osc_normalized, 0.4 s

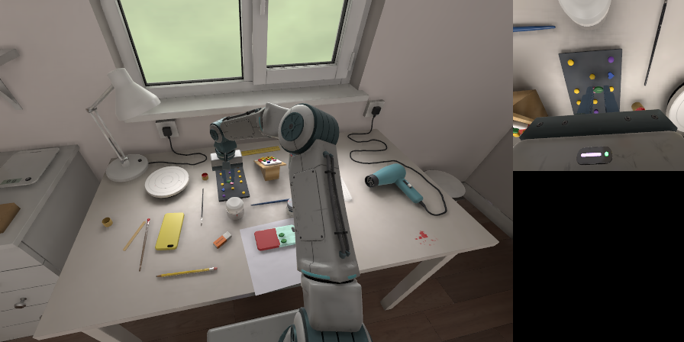R 652 115 796, 1 0 -100, -2 100 0, 19. Base. Head -11 42. Camera 5 134 1421, 72 -14 -67, -20 -98 0

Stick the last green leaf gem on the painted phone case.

[-0.454, -0.274, 0.006, 0.000, 0.000, 0.000, 0.82, 0.000, 0.000, 0.000, 0.000, 0.000]
